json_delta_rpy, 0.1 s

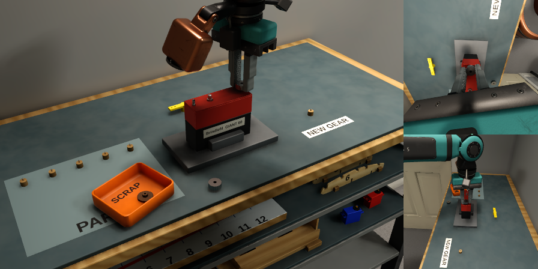R 637 360 132, -1 0 -100, -95 -30 1, 21. Camera 6 755 520, 74 -36 -56, -45 -89 -2

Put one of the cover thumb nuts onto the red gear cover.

{"arm": {"rotation": {"roll": 0.0, "pitch": 0.1, "yaw": -11.6}, "grip": 0.14}}
